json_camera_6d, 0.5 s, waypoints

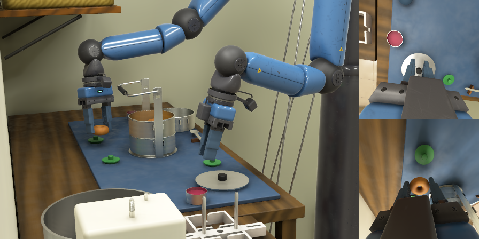R -236 26 1678, 10 99 7, 74 -12 66, 50. L 66 79 1360, -23 96 18, -30 -24 92, 22. Base. Camera 523, -1 -97 -26
{"right": {"position": [-0.236, 0.026, 1.678], "rotation": [-0.665, 0.011, 0.746, 0.740, -0.119, 0.662], "gripper": 0.050}, "left": {"position": [0.066, 0.079, 1.360], "rotation": [-0.926, -0.164, -0.341, -0.297, -0.242, 0.924], "gripper": 0.022}, "base": [0.000, 0.000, 0.000]}

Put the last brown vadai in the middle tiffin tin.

{"right": {"position": [-0.242, -0.017, 1.716], "rotation": [-0.971, 0.000, 0.237, 0.235, -0.138, 0.962], "gripper": 0.048}, "left": {"position": [0.066, 0.079, 1.361], "rotation": [-0.926, -0.163, -0.340, -0.297, -0.241, 0.924], "gripper": 0.022}, "base": [0.000, 0.000, 0.000]}
